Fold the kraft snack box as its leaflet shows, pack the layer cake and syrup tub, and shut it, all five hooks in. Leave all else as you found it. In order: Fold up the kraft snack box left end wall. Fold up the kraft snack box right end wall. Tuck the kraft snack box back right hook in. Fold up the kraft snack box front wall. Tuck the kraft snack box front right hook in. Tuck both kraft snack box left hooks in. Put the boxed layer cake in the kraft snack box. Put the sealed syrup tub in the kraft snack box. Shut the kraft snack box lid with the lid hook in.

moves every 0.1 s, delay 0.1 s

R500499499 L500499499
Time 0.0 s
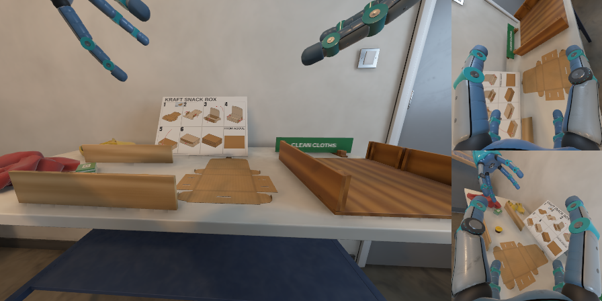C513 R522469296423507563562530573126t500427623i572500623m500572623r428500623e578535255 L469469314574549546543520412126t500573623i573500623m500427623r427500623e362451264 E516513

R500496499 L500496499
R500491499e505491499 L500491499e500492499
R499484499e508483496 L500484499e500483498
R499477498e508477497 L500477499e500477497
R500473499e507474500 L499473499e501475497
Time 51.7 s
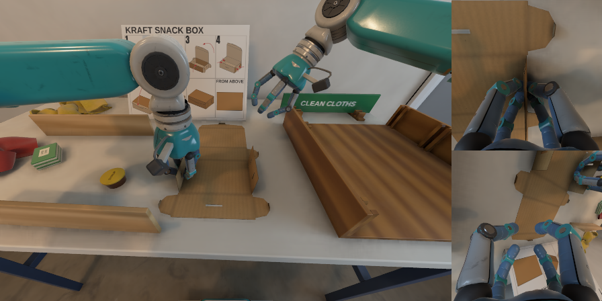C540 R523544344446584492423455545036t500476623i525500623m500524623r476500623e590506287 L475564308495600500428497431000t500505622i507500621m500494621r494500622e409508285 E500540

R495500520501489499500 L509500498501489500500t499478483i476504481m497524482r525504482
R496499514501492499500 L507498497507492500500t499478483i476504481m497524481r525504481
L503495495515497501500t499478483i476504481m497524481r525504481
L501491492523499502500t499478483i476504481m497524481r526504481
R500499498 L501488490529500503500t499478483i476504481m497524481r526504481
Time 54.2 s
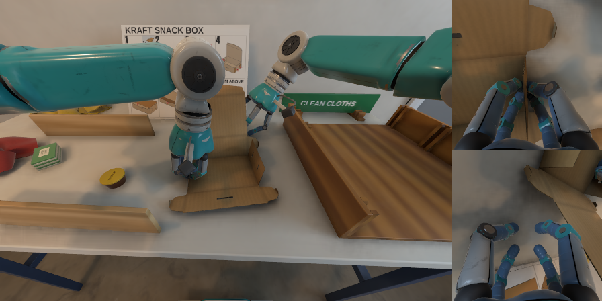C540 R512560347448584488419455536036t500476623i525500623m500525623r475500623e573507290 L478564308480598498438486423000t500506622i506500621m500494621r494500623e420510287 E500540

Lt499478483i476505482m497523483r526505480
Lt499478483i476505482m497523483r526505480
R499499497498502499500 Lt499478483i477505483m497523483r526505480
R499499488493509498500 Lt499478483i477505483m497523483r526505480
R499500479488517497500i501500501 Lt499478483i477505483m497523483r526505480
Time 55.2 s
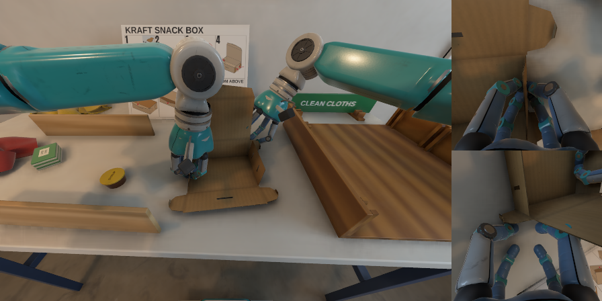C540 R514561333448584486442478578036t500476623i525500624m500525623r475500623e584516282 L478564308481598498438486423000t500506622i506500621m500494621r494500623e420510287 E500540

R503500490488519497500 Lt499478483i477505483m496522484r526505480
R503499491488518497500 Lt499478483i477505483m496522484r526505480
R502500492489517497500 Lt499478483i477505483m496522484r527505480
R501500493490515498500 Lt499477482i477505483m496522483r527505479
R500499494492513498500 Lt499477482i477505483m496522483r527505479
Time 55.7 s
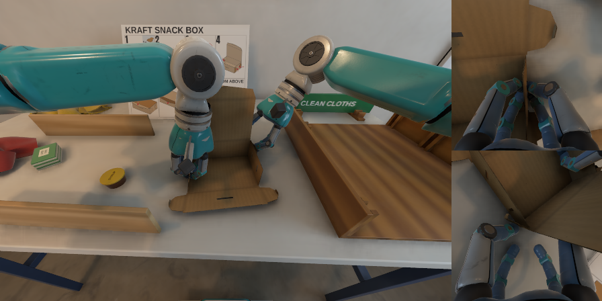C540 R516561328448584486471498596035t500476623i525500623m500525623r475500623e587519279 L478564308480598498438486423000t500506622i506500621m500494621r494500623e420510287 E500540

R499499495494510498500t500499501 Lt499477482i477505483m496522483r527505479
R498499497496507499500 Lt499478482i477505483m496522483r527505479
R497499498497504500500t500498501 Lt499478482i477505483m496522483r527505479
R497498499 Lt499477482i477505483m496522484r527505479
R501494504500499499500t500496501 Lt498477482i477505483m496522484r527505479
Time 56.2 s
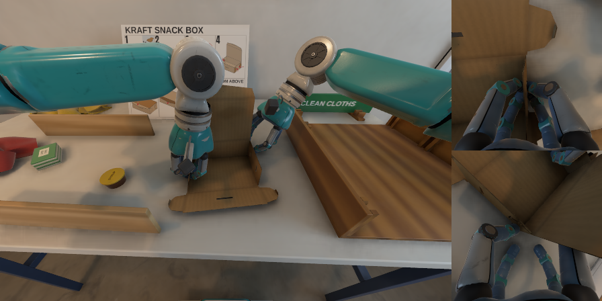C540 R516561327448584485483506598034t500477623i525500623m500525623r475500623e587520278 L478564308480598498438486423000t500506622i506500621m500494621r494500623e420510287 E500540

R508489508502499498500 Lt498477482i477505483m496522484r527505479
R522481509504503495500t500498500 Lt498477482i477505483m496522484r527505479
R529474502505508493500t500498500i503500500m500503500r497500500 Lt498477482i477505483m496522484r527505479
R513474481504514495500 Lt498477482i478505483m496522484r527505479
R494478460503519497500i502500500 Lt498477482i478505483m496522484r527505479
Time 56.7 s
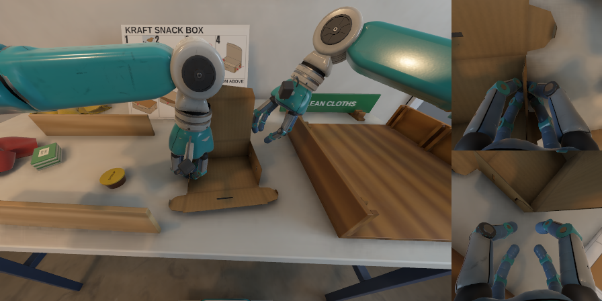C540 R524551326455589496494501600040t500473624i527500623m500526623r474500623e596518277 L478564308480598498438486423000t500506622i506500621m500494621r494500623e420510287 E500540

R485485451503520498500 Lt498477482i478505484m496522484r527505479
R484492448502518499500 Lt498477482i478505484m496522484r527505479
R484498448502516500500 Lt498477482i478505484m496521484r527505479
R484503450502515499500 Lt498477482i478505484m496521484r527505479
R485509455502514499500 Lt498477482i478506484m496521485r527505479
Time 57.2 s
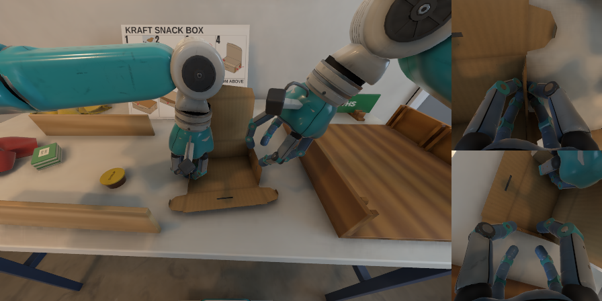C540 R516548299459590516527496596042t500472624i527500623m500527623r473500623e598529264 L478564308480598498438486423000t500506622i506500621m500494621r494500623e420510287 E500540

R485515462501513499500 Lt498477482i478506484m496521485r527505479
R486524473501512499500 Lt498477482i478506484m496521485r527505479
R487529484501510499500 Lt498477482i478506484m496521485r527505479
R492525493501506500500 Lt498477482i478506484m496521485r527505479
R497516499 Lt498477482i478506484m496521485r527505479
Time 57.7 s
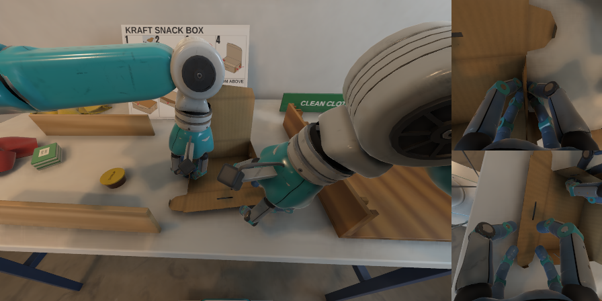C540 R509560286463589526545493589042t500472624i527500623m500527623r473500623e592538253 L478564308481598498438486423000t500506622i506500621m500494621r494500623e420510287 E500540

R498508504 Lt498477482i478506484m496521485r527505478
R496501508 Lt498477482i478506484m496521485r527506478
R495498508 Lt498477482i478506484m496521485r527506478
R496497506 Lt498477482i478506484m496521485r527506478
R497493505 Lt498477482i478506484m496521485r527506478
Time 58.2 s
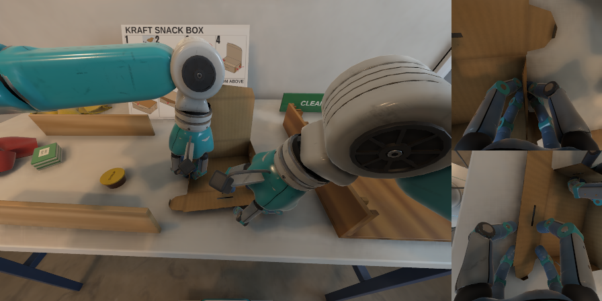C540 R507562289463589526545493589041t500472624i527500623m500527623r473500623e591538254 L478564308481598498438486423000t500506622i506500621m500494621r494500623e420510287 E500540

R497490506500499500500 Lt498477482i478506484m496521485r527506478
R497488508500496501500 Lt498477482i478506484m496521485r527506478
R498487511501492502500e505490514 Lt498477482i478506485m496521486r527506479
R498488514502489503500 Lt498477482i478506485m496521486r527506479
R498489515502487504500 Lt498477482i479506485m496521486r527506479
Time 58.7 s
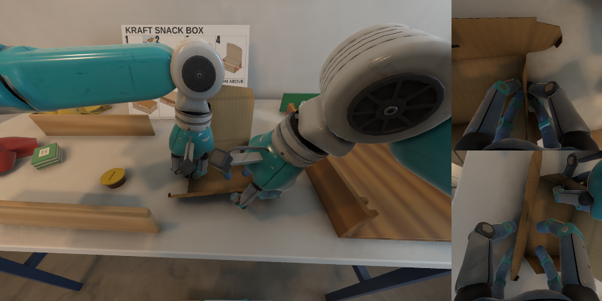C540 R506556294459588523536493593042t500472624i527500623m500527623r472500623e591534260 L478564308481598498438486423000t500506622i506500621m500494621r494500623e420510287 E500540

R499492514502486504500 Lt498477482i479506485m495521485r527506478
R499495512501487504500 Lt498477482i479506485m495520486r527506478
R499497508501492502500 Lt498477482i479506485m495520486r527506478
R502498501500499501500t500502499r502500499 Lt498477482i479506485m495520486r527506478
R511497486497508500500t500508497i491500497m500491497r511500496 Lt498477482i479506485m495520486r527506478
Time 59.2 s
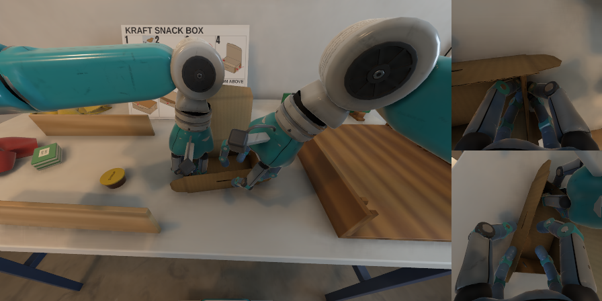C540 R506554299451585517520493598042t500472623i527500623m500527623r470500623e594531263 L478564308481598498438486423000t500505622i507500621m500494621r494500623e420510287 E500540

R521497473493514498500t500514494i482500493m500482493r520500492 L499505498500501501500t498477482i479506485m495520486r527506478
R528499468491518497500t500519491i474500487m500474487r526500487 Lt498477482i479506485m495520486r527506478
R528503471490520497500t500518491i475500486m500475486r525500486 Lt498477482i479506485m495520486r528506478
R519511477491519498500t500513494i483500490m500482490r518500491 Lt498477482i479506485m495520486r528506478
R509517484492516498500t500489507i512500509m500512508r487500509 Lt498477482i479506485m495520486r528506478
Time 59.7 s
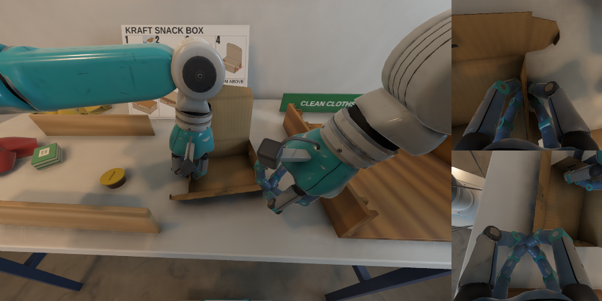C540 R518556284460590517550506586001t500492615i506500613m500507614r494500613e600536250 L478564308480598498438486423000t500505622i507500621m500494621r494500623e420510287 E500540

R503519493495510499500t500489507i511500508m500510508r489500508 Lt498477482i479506485m495520486r528506478
R502518500498505499500t500489506i513500508m500512507r487500508 Lt498477482i479506486m495520487r528506478
R501510501m500507504 Lt498477482i479506486m495520487r528506478
Lt498477482i479506486m495520487r528506478
Rt500500501m500502501 Lt498477482i479507486m495520487r528506478
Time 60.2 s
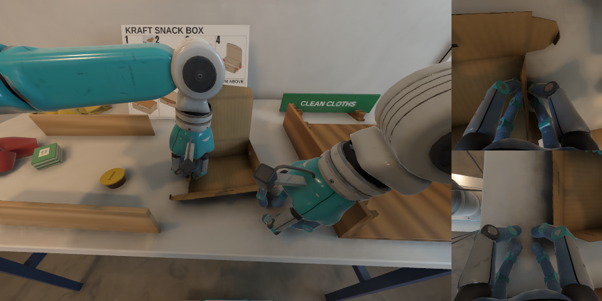C540 R519563283463591517559509581026t500480623i519500623m500519623r481500623e600539245 L478564308480598498438486423000t500505622i507500621m500494621r494500623e420510287 E500540

Lt498477482i479507486m495520487r528506478
R500500501 L499505498500500501500t498477482i479507486m495520487r528506478
R499501506500499501500 L498505499500497501500t498477482i479507486m495519487r528506478
R499501511500497501500t500495500i505500500m500505500r495500500 L497505500500495501500t498477482i479507486m495519487r528506478
R501498512500497501500r493500500 L497505500500496501500t498477482i479507486m495519487r528506478
R502495512500497502500i507500501r492500501e506494509 Lt498477482i479507486m495519487r528506478
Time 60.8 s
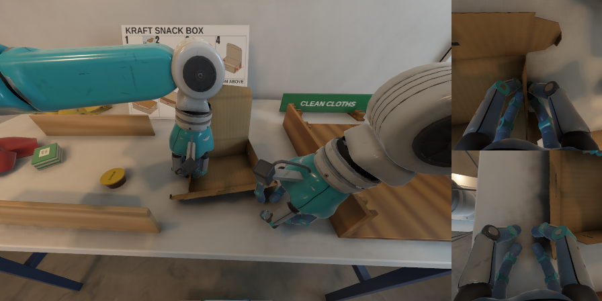C540 R519563286461591516556509582032t500477623i519500622m500522623r478500623e600538247 L478564309480598497442486420000t500506622i507500621m500494621r494500623e420510287 E500540

R501493516500495502500i507500501r496500500 Lt498477482i479507486m495519487r528506478
R499493521500492502500i506500501r499500500 Lt498477482i479507486m495519487r528506478
R498496522500487503500i505500501m500501500r501500500 Lt498477482i480507486m495519487r528506477
R499499519501484504500i503500501 Lt498477482i480507486m495519487r528506477
R501500514502480504500 Lt498477482i480507486m495519487r528506477
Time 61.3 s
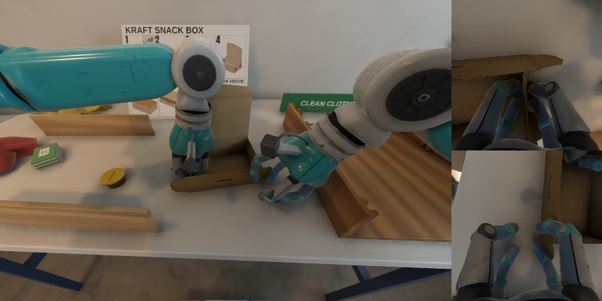C540 R519561296454588508538511592036t500476623i526500623m500524623r475500623e602533255 L478564309480598497442486420000t500505622i507500621m500494621r494500623e420510287 E500540

R501499510503477503500 Lt498477481i480507486m495519487r528506477
R500499509504477501500 Lt498477481i480507486m495519487r528506477
R500499507505477500500i502500500 Lt498477481i480507486m495519487r528506477
R499499505505480500500 Lt498477481i480507486m495519487r528506477
R498499504505484500500i501500500 Lt498477481i480507486m495519487r528506477
